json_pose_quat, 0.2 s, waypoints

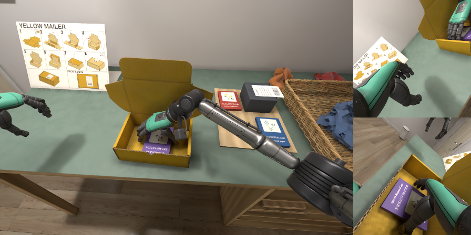R 456 67 839, 0 2 -100, 13 99 2, 96, tips 15 -19 119, 21 113 120, 4 113 122, -13 113 118, -28 111 98. L 440 424 960, 14 -6 -99, -89 44 -15, 60, tips 15 -9 124, 21 -84 125, 4 -84 125, -13 -85 121, -27 -87 109. Base. Head 0 41. Camera 128 0 1319, 68 0 -73, 0 -100 0
{"right": {"position": [0.456, 0.067, 0.839], "rotation": [0.001, -0.067, -0.998, -0.008], "gripper": 0.096, "thumb": [0.015, -0.019, 0.119], "index": [0.021, 0.113, 0.120], "middle": [0.004, 0.113, 0.122], "ring": [-0.013, 0.113, 0.118], "little": [-0.028, 0.111, 0.098]}, "left": {"position": [0.440, 0.424, 0.960], "rotation": [0.041, -0.526, 0.847, -0.063], "gripper": 0.060, "thumb": [0.015, -0.009, 0.124], "index": [0.021, -0.084, 0.125], "middle": [0.004, -0.084, 0.125], "ring": [-0.013, -0.085, 0.121], "little": [-0.027, -0.087, 0.109]}, "base": [0.000, 0.000, 0.000], "head": [0.000, 0.721]}

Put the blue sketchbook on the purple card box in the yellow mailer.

{"right": {"position": [0.455, 0.066, 0.876], "index": [0.021, 0.112, 0.121], "middle": [0.004, 0.112, 0.122], "ring": [-0.013, 0.112, 0.118], "little": [-0.028, 0.110, 0.099]}, "left": {"middle": [0.004, -0.085, 0.125], "little": [-0.028, -0.087, 0.109]}}
